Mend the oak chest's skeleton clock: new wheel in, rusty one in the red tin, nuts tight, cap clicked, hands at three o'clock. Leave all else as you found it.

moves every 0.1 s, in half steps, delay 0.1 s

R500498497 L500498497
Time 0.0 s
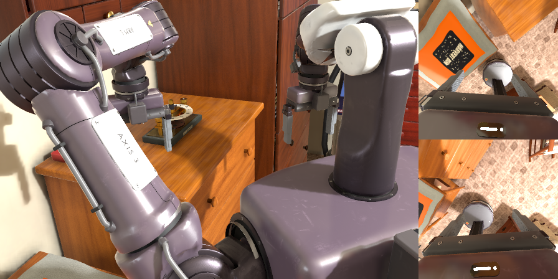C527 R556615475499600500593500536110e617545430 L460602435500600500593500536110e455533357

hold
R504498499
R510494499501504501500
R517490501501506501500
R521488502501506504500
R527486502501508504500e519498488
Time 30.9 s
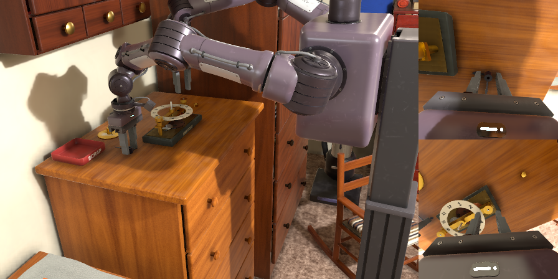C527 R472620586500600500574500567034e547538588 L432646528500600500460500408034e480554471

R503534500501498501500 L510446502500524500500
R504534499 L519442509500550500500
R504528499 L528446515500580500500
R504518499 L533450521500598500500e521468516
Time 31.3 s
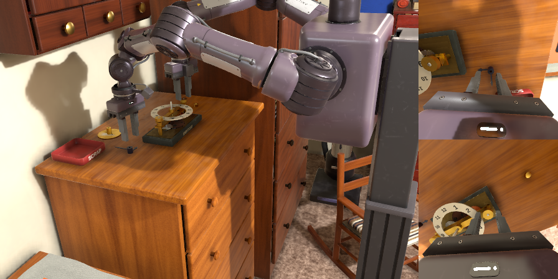C527 R472627586500600500573500568034e547541590 L435634529500600500437500423034e482547471

L533456521500602500500e519476518
L536462521500604500500e518478519
L533466521500604500500e518484519
L533470521500604500500e519484520
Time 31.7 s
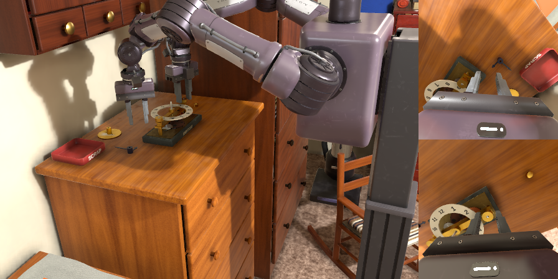C527 R472629586500600500573500568034e546543590 L442625535500600500401500490034e486539473

L533474521500604500500e516488520
L535476520500604500500e518484519
L535478520500604500500e518488522
L532478520500600500500
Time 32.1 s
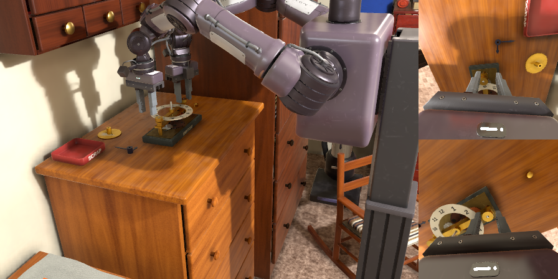C527 R472629586500600500573500568034e546543590 L448620540499600500423499563034e490535475

L532482520500596500500
L524492514500576500500
L515508508500544500500
L507514502500518500500
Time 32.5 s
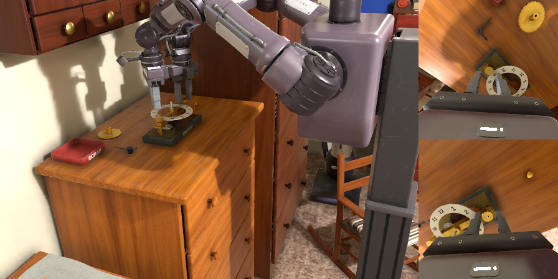C527 R472629586500600500573500568034e546543590 L454617544500600500475500597034e494530477

R500500497 L503508497500506500500
hold
hold
hold
